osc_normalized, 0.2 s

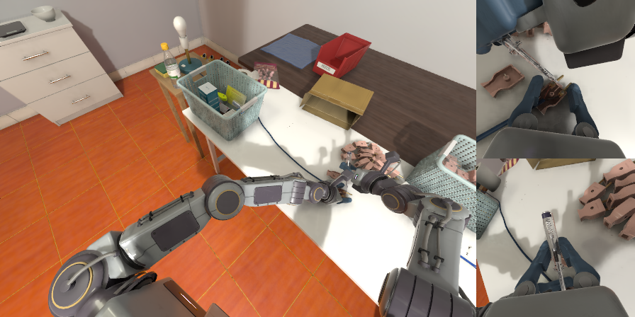R 635 -138 65, 58 57 -58, 55 -80 -24, 5. L 566 -174 15, 58 -67 -47, -75 -66 0, 38. Base. Camera 216 37 560, 42 28 -87, 55 -83 0

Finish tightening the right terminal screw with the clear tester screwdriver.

[-0.003, 0.000, 0.001, 0.000, 0.000, 0.000, 1.00, -0.012, 0.013, 0.001, 0.009, 0.005, -0.147, 0.21, 0.000, 0.000, 0.000]
